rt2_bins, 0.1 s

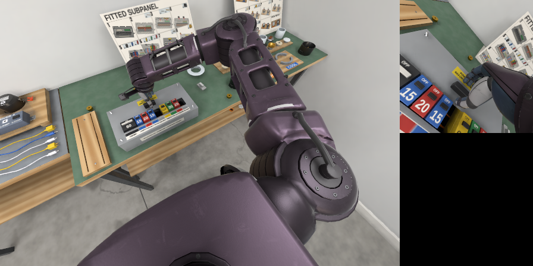R 550 -35 940, -10 -4 -99, 99 11 -10, 37, tips 12 14 105, 17 63 105, 3 64 105, -10 64 102, -24 65 92. Base. Camera 108 -34 1379, 41 -23 -88, -50 -87 0

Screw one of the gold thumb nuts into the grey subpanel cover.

0 139 120 134 128 125 144 138 128 130 128 128 128 128 128 128 128 128 128 128 128 128 128 128 128 128
